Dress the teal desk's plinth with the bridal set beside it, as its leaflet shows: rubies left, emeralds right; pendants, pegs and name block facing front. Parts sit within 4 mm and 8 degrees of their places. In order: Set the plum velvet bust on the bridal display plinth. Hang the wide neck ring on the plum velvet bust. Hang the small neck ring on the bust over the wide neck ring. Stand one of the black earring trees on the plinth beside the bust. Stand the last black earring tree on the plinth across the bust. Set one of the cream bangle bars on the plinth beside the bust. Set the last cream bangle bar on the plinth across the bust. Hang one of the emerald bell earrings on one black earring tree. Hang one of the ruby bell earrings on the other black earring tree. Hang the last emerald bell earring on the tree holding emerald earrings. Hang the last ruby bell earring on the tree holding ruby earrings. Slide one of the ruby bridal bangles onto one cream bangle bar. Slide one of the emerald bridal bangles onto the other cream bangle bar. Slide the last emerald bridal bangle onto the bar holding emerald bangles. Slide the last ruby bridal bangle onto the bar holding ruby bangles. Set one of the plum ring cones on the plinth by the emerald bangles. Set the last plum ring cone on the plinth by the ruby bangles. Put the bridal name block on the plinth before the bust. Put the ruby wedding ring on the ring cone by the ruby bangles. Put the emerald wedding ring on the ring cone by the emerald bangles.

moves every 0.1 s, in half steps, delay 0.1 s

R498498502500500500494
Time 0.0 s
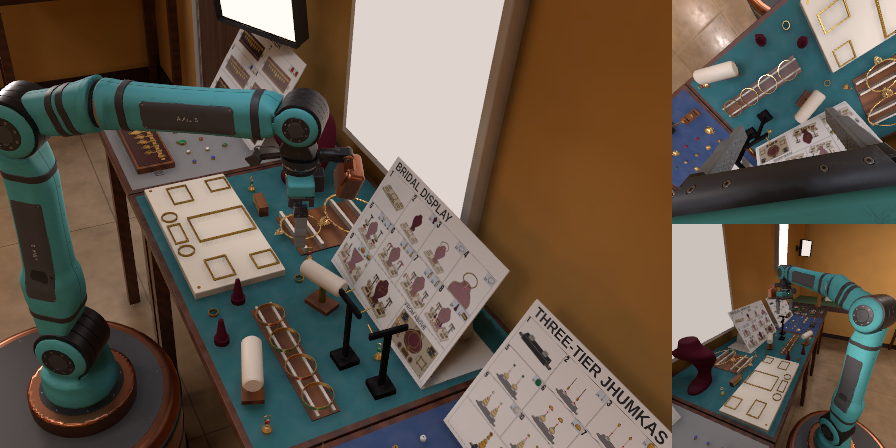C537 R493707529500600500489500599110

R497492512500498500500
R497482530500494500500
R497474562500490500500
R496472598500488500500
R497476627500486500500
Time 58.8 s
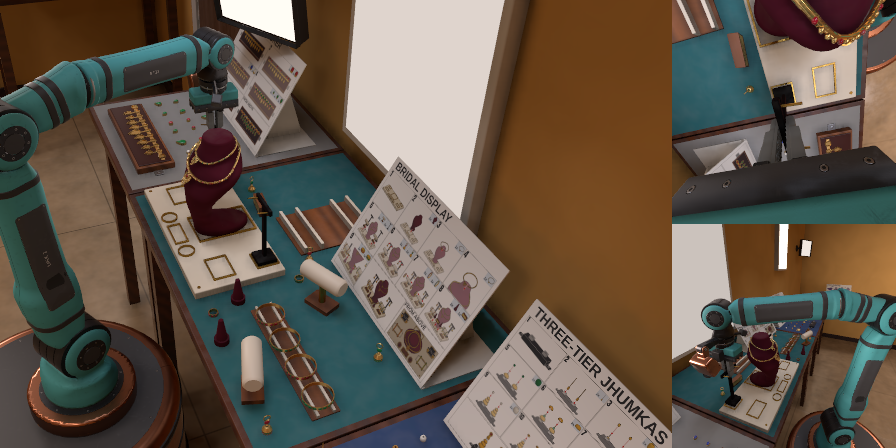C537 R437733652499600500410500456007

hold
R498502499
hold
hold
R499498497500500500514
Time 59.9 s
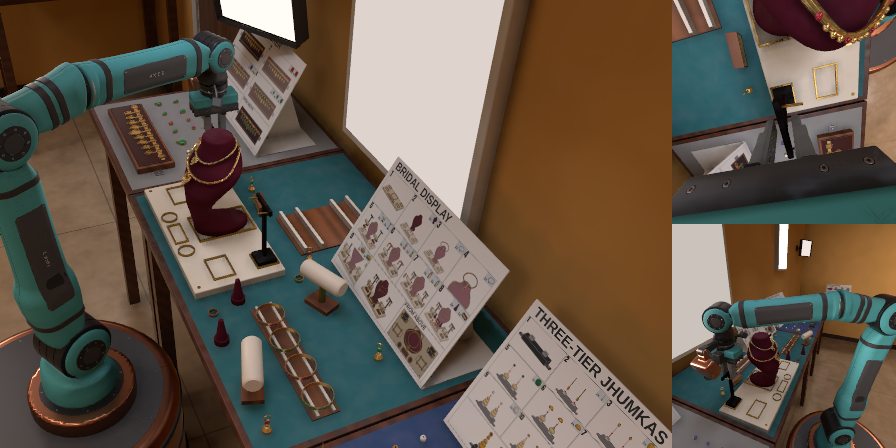C537 R437734652500600500410500456021

hold
hold
R498498499
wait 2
R496480498
R499462497
R508440497
R523432494
R555446478505496503500
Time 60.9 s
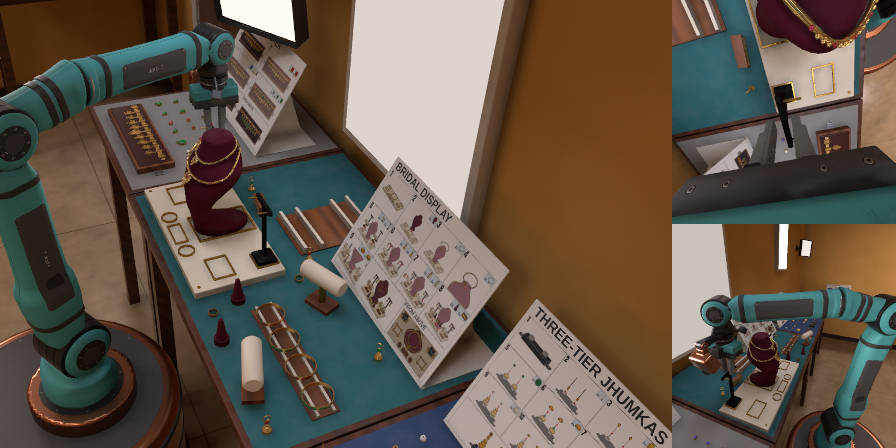C537 R438726652500600500410500456021

R587468458511492505500
R609494434514490507500
R612510418516488508540
R608520409516488509500
R603526402516488509500
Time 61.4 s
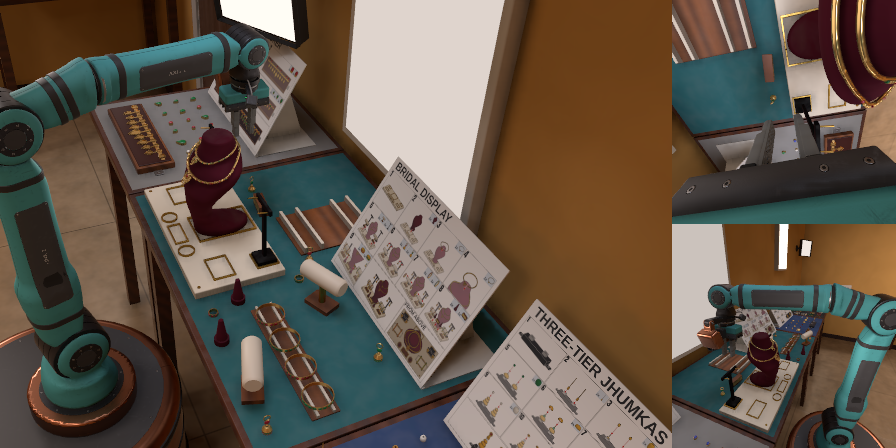C537 R460724639493599510414499449049

R599530396516488509500
R593530391516488508500
R588528385516488508500
R583528382515488510500
R577528378515488510500
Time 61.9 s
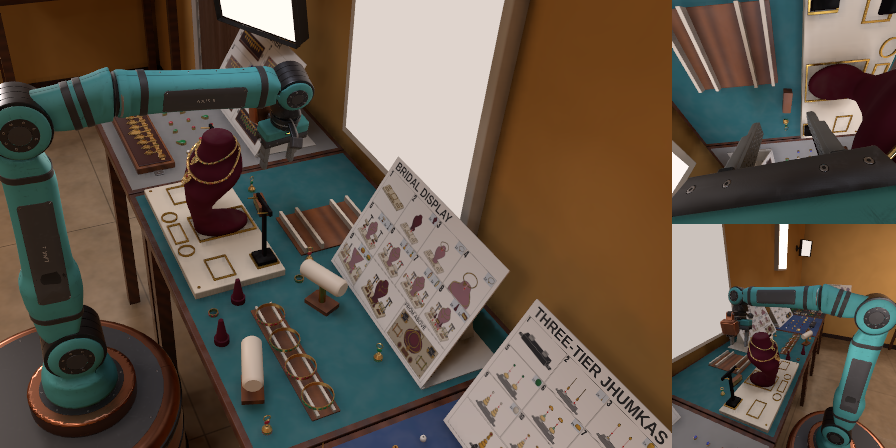C537 R481731615484596522419500441061

R573528375513486512500
R566526372514488511500
R562524368513486513500
R556522368514488511500
R553522364512488513500
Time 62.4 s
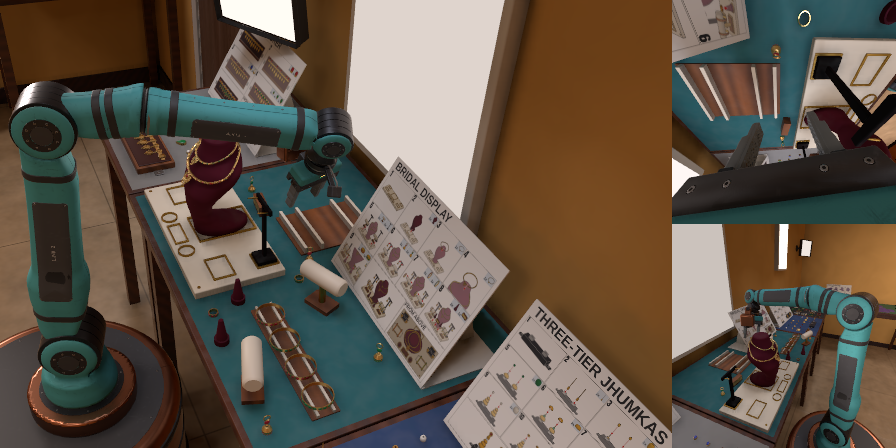C537 R496737587473591531425500434061

R547520363512488513500
R541520361510488512500
R533520366510488512500
R524520375510488513500
R515520404508490511500
